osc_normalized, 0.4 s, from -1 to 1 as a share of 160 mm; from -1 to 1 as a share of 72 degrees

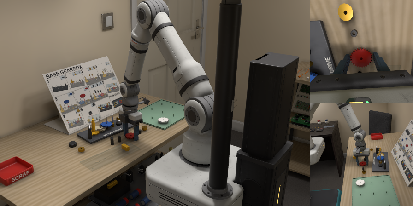R 503 -125 774, 0 0 -100, -99 15 0, 60. Base. Camera -466 941 1511, 57 -73 -37, -79 -61 0

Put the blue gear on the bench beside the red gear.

[0.000, 0.000, 0.067, 0.000, 0.000, 0.000, -0.08, 0.000, 0.000, 0.000]
